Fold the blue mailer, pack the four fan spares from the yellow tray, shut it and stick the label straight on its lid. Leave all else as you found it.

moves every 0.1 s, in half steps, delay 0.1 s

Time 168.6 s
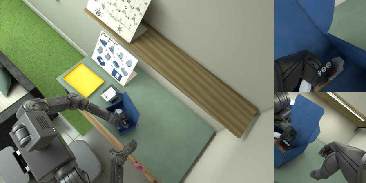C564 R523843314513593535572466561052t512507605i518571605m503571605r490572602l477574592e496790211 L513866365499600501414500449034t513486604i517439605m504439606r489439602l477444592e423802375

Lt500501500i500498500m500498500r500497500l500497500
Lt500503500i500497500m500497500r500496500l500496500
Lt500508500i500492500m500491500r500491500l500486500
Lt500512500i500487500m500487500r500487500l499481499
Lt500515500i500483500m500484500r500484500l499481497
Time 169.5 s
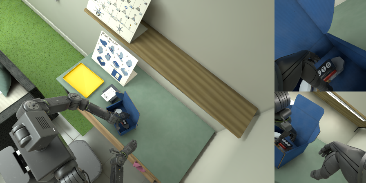C564 R523843314513593535572466561052t512507605i518571605m503571605r490572602l477574592e496790211 L513867365499600501414500449081t512509603i517414605m504413605r490412603l477416588e423802375

hold
hold
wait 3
L497488500
L494472501500502497500
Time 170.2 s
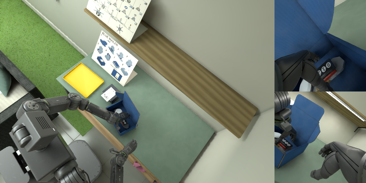C564 R523843314513593535572466561052t512507605i518571605m503571605r490572602l477574592e496790211 L513867365499600501414500449081t512510603i517411604m504410605r490410603l477412586e423802375

L491454505500506490500
L484440510502512478500
L480434515504520467500
L475430518506524461500
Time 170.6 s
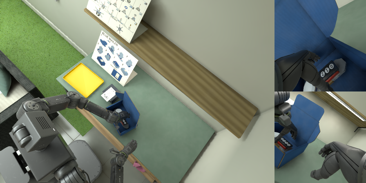C564 R524843314513593535572466561052t512507605i518571605m503571605r490572602l477574592e496790211 L512861365504600501413504451081t512510603i517411604m504410605r490410603l477412586e420801379

R496500515497498500500 L476424516507524457500
R493502533494496501500 L476416514509522455500e428492549
R492504566486490501500 L482402503510518454500e436492540
R488506599480484502500 L485386493511514452500e444496529
